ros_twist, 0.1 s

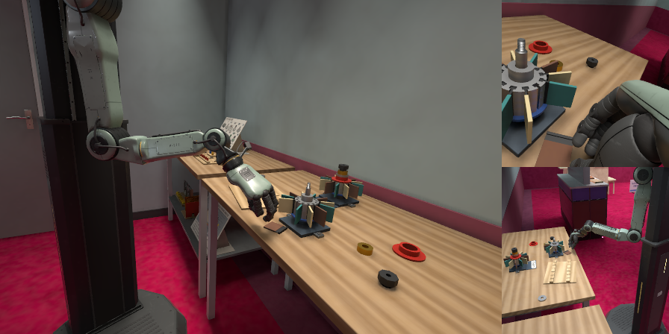R 498 302 59, 6 33 -94, 99 -12 2, 14, tips 20 40 148, 31 72 150, 8 73 150, -14 48 80. Base. Camera 923 -235 372, -66 71 -24, 73 69 6

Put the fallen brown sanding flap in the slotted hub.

twist: {linear: {x: 0.000, y: 0.000, z: 0.000}, angular: {x: 0.00, y: 0.00, z: 0.00}}
gripper: {position: 0.022}
thumb: {thumb_x: -0.005, thumb_y: -0.090, thumb_z: 0.015}
index: {index_x: -0.010, index_y: 0.099, index_z: 0.020}
middle: {middle_x: -0.010, middle_y: -0.071, middle_z: -0.070}
ring: {ring_x: 0.000, ring_y: 0.000, ring_z: 0.000}
cmd_vel: {linear: {x: 0.000, y: 0.000}, angular: {z: 0.00}}
